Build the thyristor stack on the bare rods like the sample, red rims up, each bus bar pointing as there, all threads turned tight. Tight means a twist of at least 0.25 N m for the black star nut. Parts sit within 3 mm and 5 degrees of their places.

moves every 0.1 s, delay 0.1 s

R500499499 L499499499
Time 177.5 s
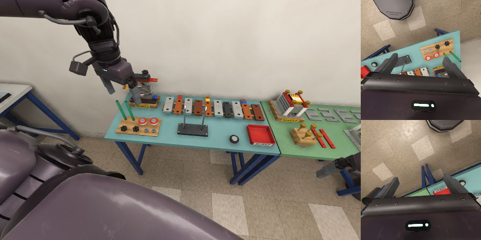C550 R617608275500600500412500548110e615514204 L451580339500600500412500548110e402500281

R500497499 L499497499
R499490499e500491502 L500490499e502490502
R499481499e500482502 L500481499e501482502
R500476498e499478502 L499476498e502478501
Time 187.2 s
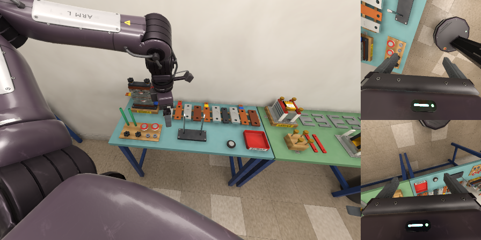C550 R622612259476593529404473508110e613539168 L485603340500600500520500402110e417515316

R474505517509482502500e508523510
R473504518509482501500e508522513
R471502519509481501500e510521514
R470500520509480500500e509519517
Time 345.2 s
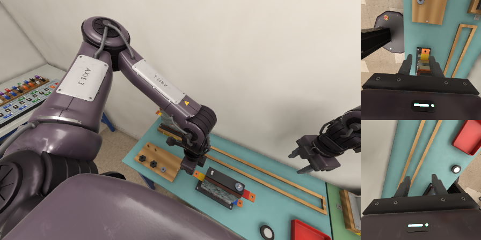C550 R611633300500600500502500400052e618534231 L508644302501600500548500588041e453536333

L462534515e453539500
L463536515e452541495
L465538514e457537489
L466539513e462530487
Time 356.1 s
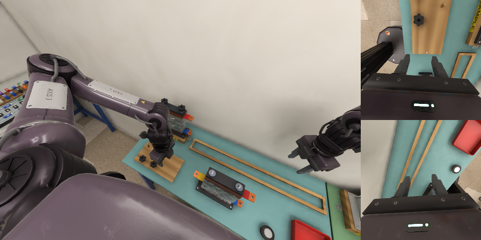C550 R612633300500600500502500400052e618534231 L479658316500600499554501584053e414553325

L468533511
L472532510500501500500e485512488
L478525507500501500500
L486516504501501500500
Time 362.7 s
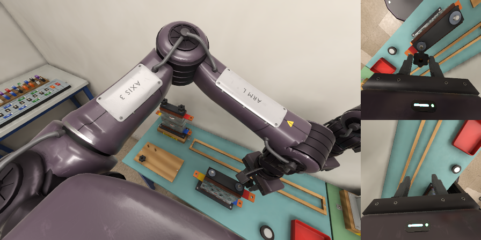C550 R611633300500600500502500400052e618534231 L559631283500600500474500597039e498533315

hold
L497499501
L496499501
hold
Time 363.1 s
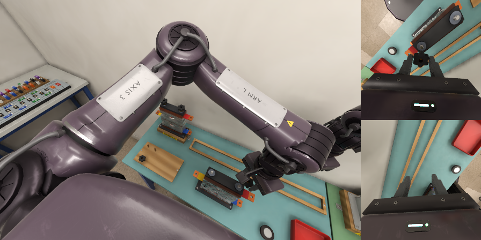C550 R611633300500600500502500400052e617534231 L558631283500600500474500597039e498533315

hold
hold
L495501498
L492503497
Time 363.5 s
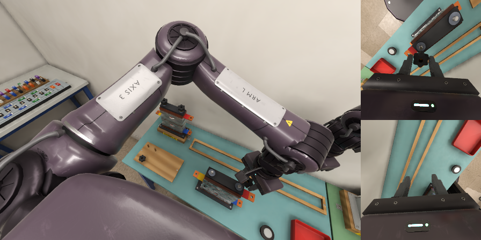C550 R611633300500600500502500400052e617534231 L558631283500600500474500597039e497533315

L490504497
L491505497500499500500
L494507498
L497508499
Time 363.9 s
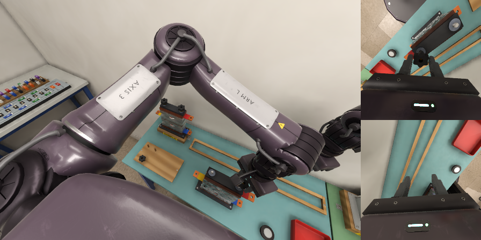C550 R611633300500600500502500400052e617534231 L555634282500600500473500596039e497534316

L499507499
L499506499
L498506500
L498505500
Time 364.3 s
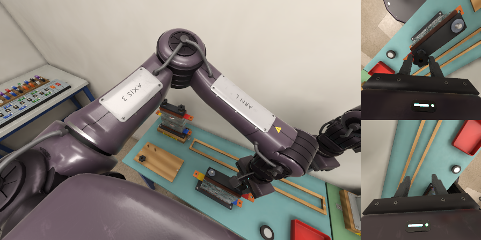C550 R611633300500600500502500400052e617534231 L555637282500600500473500596039e497536317

L498503499
hold
L498499499
hold
L498499499500504500500
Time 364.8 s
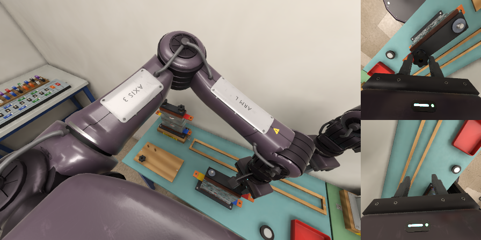C550 R611633300500600500502500400052e617534231 L555638282500600500473500596039e497537317

L498499499500523500500e502492496
L498499499500542499500
L498499499500550500500e504484491
L498499499500552500500
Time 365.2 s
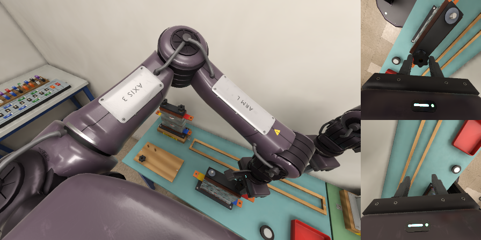C550 R611633300500600500502500400052e617534231 L555638282500600500507500600039e498534315

L498499499500552499500e504483489
L498499499500553500500
L498499499500553500500
L498499499500552500500e502492493
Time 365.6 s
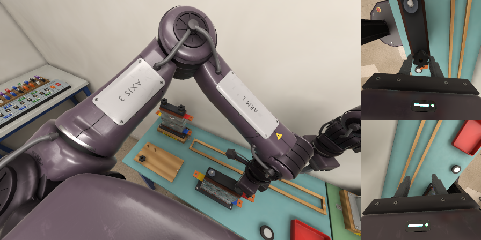C550 R611633300500600500502500400052e617534231 L555639282500600500577500564039e499526310

L498499499500552500500e502496495
L498499499500552500500e501499498
L498499499500552500500e501501500
L498499499500552500500e501501500
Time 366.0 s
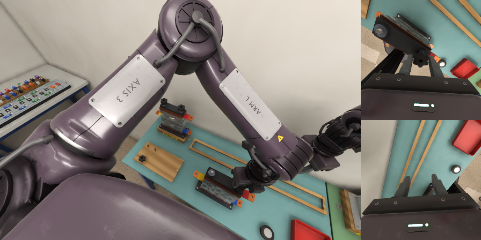C550 R611633300500600500502500400052e617534231 L555638282500600500599500490039e500523308

L498499499500552500500e501501500
L498499499500553500500e500502501
L498499499500553500500e500501500
L498499499500552500500e501501500
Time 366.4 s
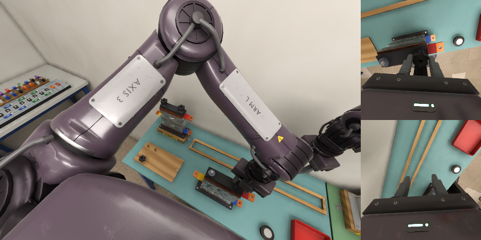C550 R611633300500600500502500400052e617534231 L555639282500600500562500421039e500523308

L498499499500552500500e501501500
L498499499500553500500e501501500
L498499499500553500500e501502500
L498499499500552500500e501502500
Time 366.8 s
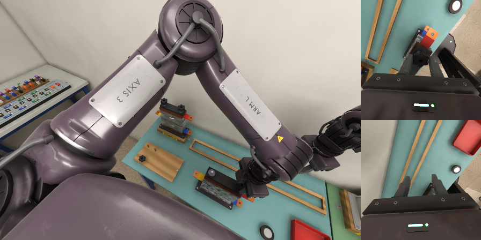C550 R611633300500600500502500400052e617534231 L555639282500600500476500403039e500523308

L498499499500552500500e501501500
L498499499500552500500e501501500
L498499499500552500500e501502500
L498499499500552500500e501502500
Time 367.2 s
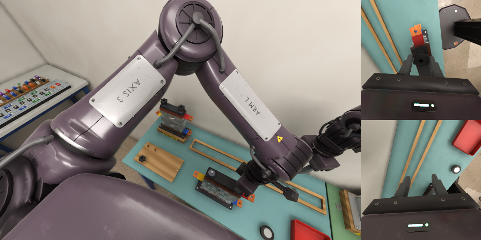C550 R611633300500600500502500400052e617534231 L555639282500600500419500441039e500523308

L498499499500552500500e501502500
L498499499500549500513
L498499499500531500500
L498499499500511500500
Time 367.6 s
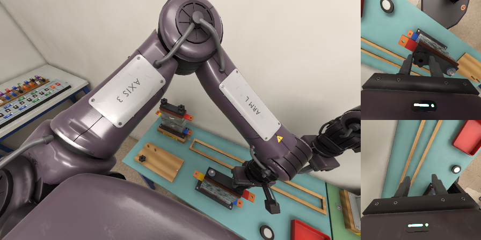C550 R611633300500600500502500400052e617534231 L555639282500600500401500515039e500522307

L498499499500502500500
hold
hold
hold
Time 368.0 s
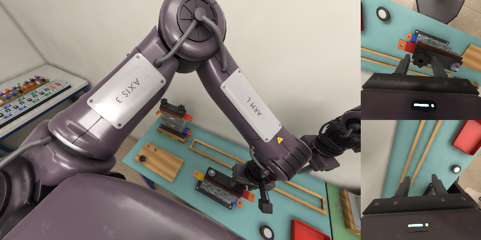C550 R611633300500600500502500400052e617534231 L555639282500600500403500525052e501522307

hold
hold
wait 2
L498499500500477500500
L498499500500455500500
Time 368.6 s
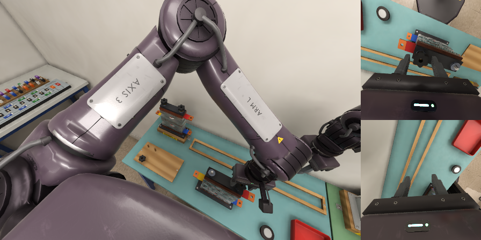C550 R611633300500600500502500400052e617534231 L555639282500600500403500525052e501522307

L499500499500448500500
L499500500500447500500
L499499500500447500500
L498499499500447500500
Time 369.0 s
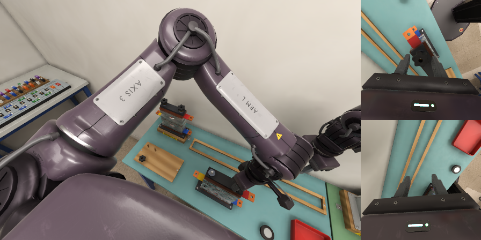C550 R611633300500600500502500400052e617534231 L555639282500600500412500452052e499529312

L498500499500447500500
L499500499501447500500
L499499499501447500500
L498499499500447500500
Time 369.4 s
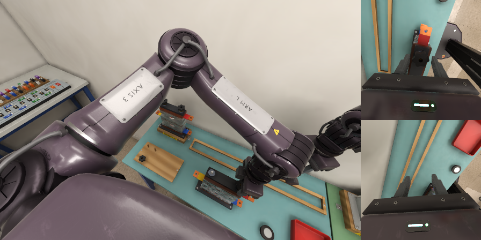C550 R611633300500600500502500400052e617534231 L555639282500600500475500403052e498537316

L498500500500447500500e498511504
L498500500500447500500e499502501
L499499499500447500500e501498499
L499499499501447500500e501501500
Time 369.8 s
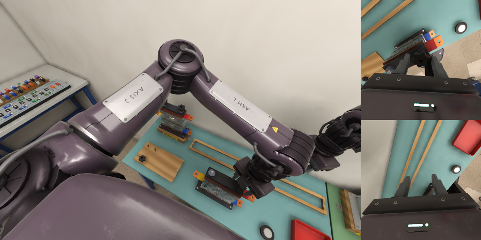C550 R611633300500600500502500400052e617534231 L555639282500600500553500415052e497541318

L498499499501447500500e500499500
L498499500500447500500e500501500
L499499500500447500500e500500500
L499500500500447500500e501503500
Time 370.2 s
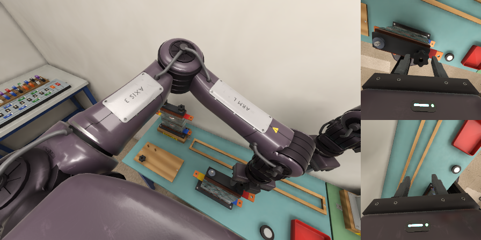C550 R611633300500600500502500400052e617534231 L555639282500600500598500481052e497541318

L498500499500447500500e500500500
L498499499500447500500e500501500
L498499499500447500500e501499499
L499499500500447500500e500500500
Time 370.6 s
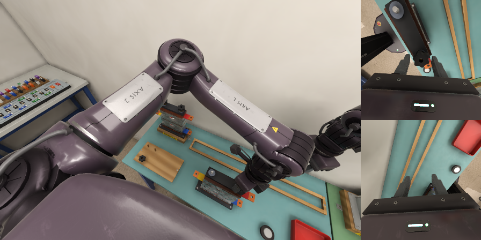C550 R611633300500600500502500400052e617534231 L555638282500600500581500559052e497541318

L499499500500447500500e501500499
L498500500500450500460e501504500
L498500499500469500460
L498500499500489500460
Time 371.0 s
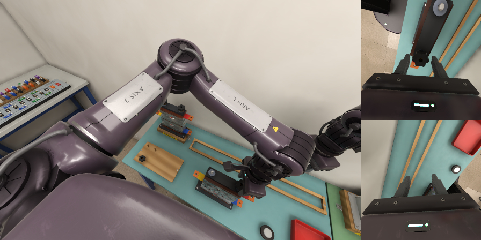C550 R611633300500600500502500400052e617534231 L555639282500600500515500599052e497541318

hold
L499499499500504500461
L499499499500524500500
L499499499500544499500e502485495
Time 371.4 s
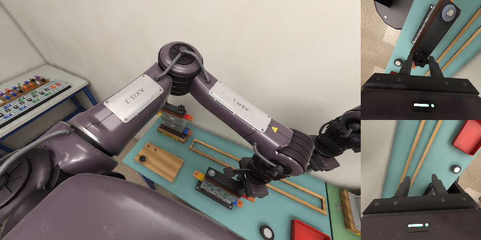C550 R611633300500600500502500400052e617534231 L555639282500600500507500600038e497542318

L499499499500553499500
L499499499500554500500
L498499499500554500500e504483491
L498499499500554499500
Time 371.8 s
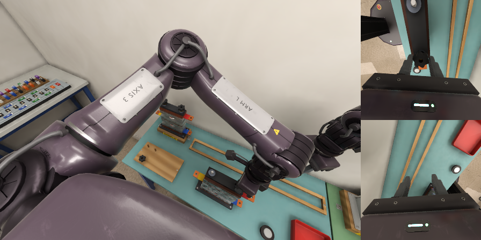C550 R611633300500600500502500400052e617534231 L555639282500600500573500568038e498535316

L498499499500554500500
L498499499500555500500e504484489
L498499499500554500500
L498499499500554500500
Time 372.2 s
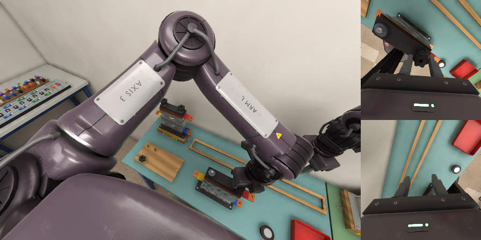C550 R611633300500600500502500400052e617534231 L555639282500600500600500492038e499527311

L498499499500554500500e502493494
L498499499500554500500e501501500
L498499499499554500500e500500500
L498499499500554500500e501499499
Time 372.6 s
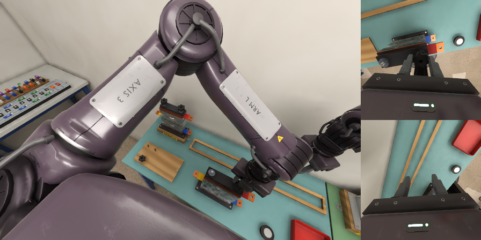C550 R611633300500600500502500400052e617534231 L555639282500600500561500421038e500524308

L498499499500554500500e500503502
L498499499499554500500e499504503
L497499499500554500500e500500500
L497499499500555500500e501500499
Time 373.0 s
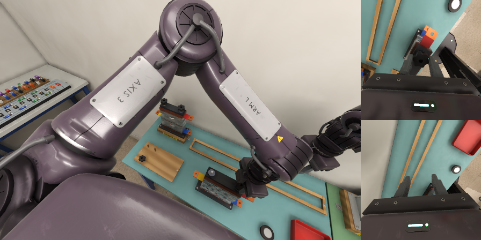C550 R611633300500600500502500400052e617534231 L555639282500600500483500402038e500524308

L498499499500555500500e500502501
L498499499500554500500e501500499
L498499500500554500500e501500499
L498499500500554500500e501502500
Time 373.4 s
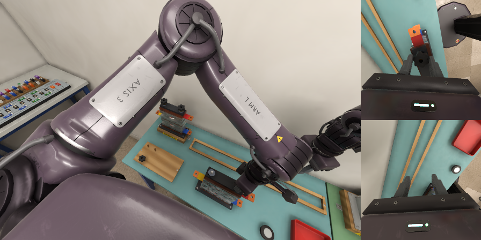C550 R611633300500600500502500400052e617534231 L555639282500600500415500447038e500523308

L498499500500554500500e501500499
L498499500500550500514
L498499500500532500500
L498499500500512500500
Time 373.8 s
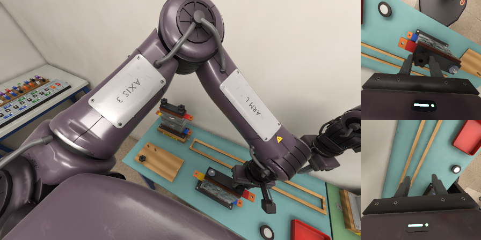C550 R611633300500600500502500400052e617534231 L555639282500600500403500524038e500522307

hold
hold
hold
L499499499
hold
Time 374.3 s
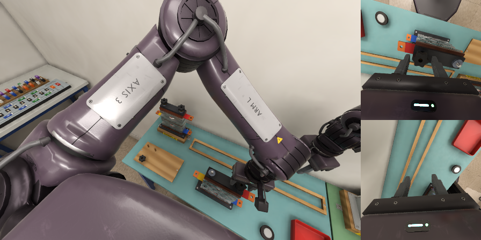C550 R611633300500600500502500400052e617534231 L555639282500600500406500535052e501521306

hold
hold
L498499500500477500500
L498499500500454500500
L499500500500446500500
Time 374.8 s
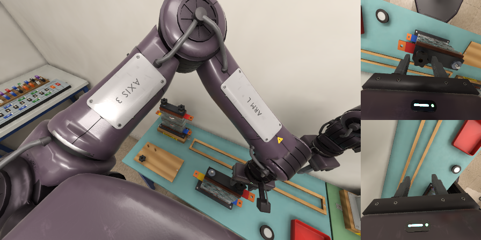C550 R611633300500600500502500400052e617534231 L555639282500600500402500521052e500522307

L499500499500446500500
L499499499500446500500
L498499499500446500500
L498500499500446500500
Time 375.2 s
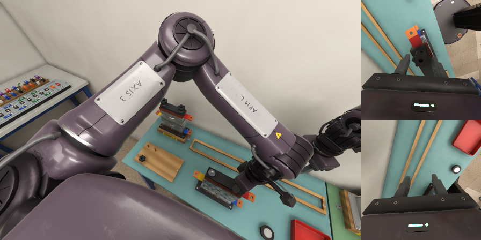C550 R611633300500600500502500400052e617534231 L555639282500600500419500442052e499530313

L498500499500446500500
L498499500501446500500
L499499500501446500500
L499500499500446500500
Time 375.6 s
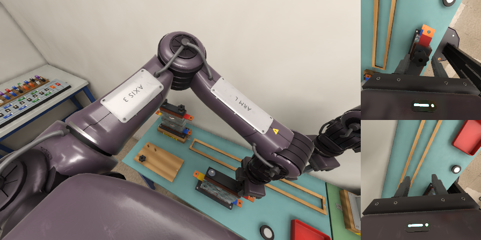C550 R611633300500600500502500400052e617534231 L555639282500600500488500401052e497538317

L498500499500446500500e500505501
L498499500500446500500e501498499
L499499499500446500500e501498499
L499500499500445500500e500500500
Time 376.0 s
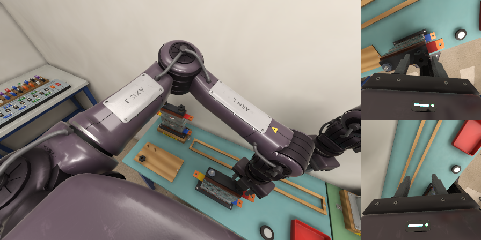C550 R611633300500600500502500400052e617534231 L555639282500600500565500424052e497542318

L498499499500446500500e500500500
L498499500500446500500e501499499
L499499500500446500500e501500499
L499500500500446500500e501501499
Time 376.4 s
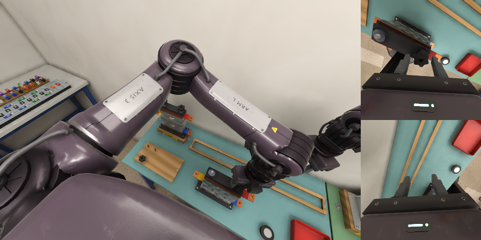C550 R611633300500600500502500400052e617534231 L555639282500600500600500498052e497541318

L498499500501446500500e500501500
L498499499501446500500e501502500
L498499499500446500500e501503500
L498500499499446500500e501499499
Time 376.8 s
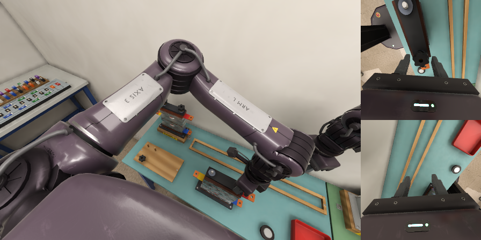C550 R611633300500600500502500400052e617534231 L555639282500600500561500579052e497542318

L498500500500449500460e500500500
L499499500500468500460
L499499499500489500460
hold
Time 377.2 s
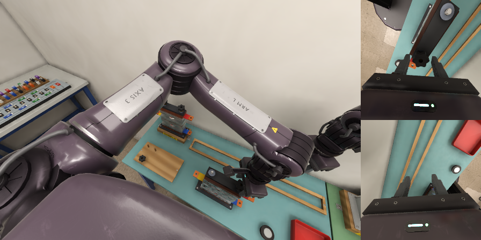C550 R611633300500600500502500400052e617534231 L555639282500600500507500600052e497542318

L498499499500505500460
L498500499500524500490
L498500499500544500490
L498500499500553500490e503482493
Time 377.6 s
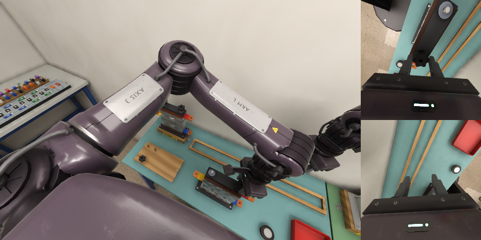C550 R611633300500600500502500400052e617534231 L555639282500600500530500595039e497540317

L498500499500554500500
L498500499500554500500
L498500499500555500500
L498500499500555500500e504483490
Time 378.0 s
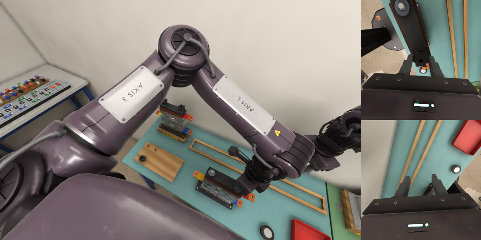C550 R611633300500600500502500400052e617534231 L555639282500600500586500551039e498533315

L498500499500554500500
L498500499500554500500e504483488
L498500499500554500500
L498500499500554500500e502493494
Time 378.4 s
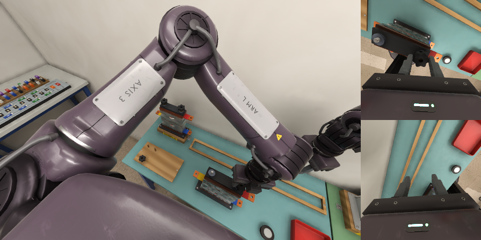C550 R611633300500600500502500400052e617534231 L555639282500600500596500470039e500526310

L498500499500554500500e501503501
L498500499500554500500e500505503
L498500499500554500500e501501499
L498500499500554500500e501501499
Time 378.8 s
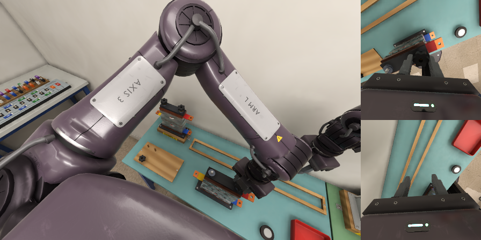C550 R611633300500600500502500400052e617534231 L555639282500600500543500410039e500524309

L498500499500554500500e501503501
L498500499500555500500e502500499
L498500499500554500500e502501499
L498500499500554500500e501503501
